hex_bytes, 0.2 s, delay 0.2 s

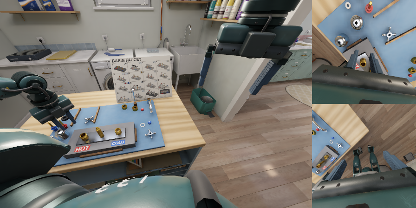R 180 135 232, 0 100 0, 94 0 -33, 110. L -391 371 290, 1 100 0, 56 -1 83, 33. Base. Camera 493, 0 66 76, 100 0 0

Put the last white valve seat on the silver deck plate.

800800800800800800000A1B6918A9800800800B24800800800
